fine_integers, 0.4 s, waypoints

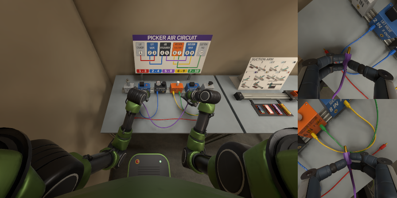R 504 -294 149, 27 -17 -95, -60 -80 -3, 5, tips 0 -10 126, 12 13 132, -12 13 131. L 505 57 149, 24 20 -95, 69 -72 2, 5, tips 0 9 126, 12 -13 132, -12 -14 130. Base. Head 0 56. Camera 104 -1 773, 56 0 -83, 0 -100 0
50404,-29364,14878,28717,-9744,4866,538,0,-963,12610,1151,1309,13195,-1151,1261,13051,50474,5690,14918,-27892,-11204,-4588,543,0,898,12623,1152,-1339,13161,-1152,-1372,13028,0,0,0,0,9711

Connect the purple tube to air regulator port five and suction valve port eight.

57660,-36186,10961,31049,-5127,5141,0,0,50,12003,1151,13,12393,-1152,257,12448,57702,-9976,10988,-30915,-5634,-5029,0,0,-532,11634,1151,317,12144,-1152,-18,12223,-9,15,3,3,9711
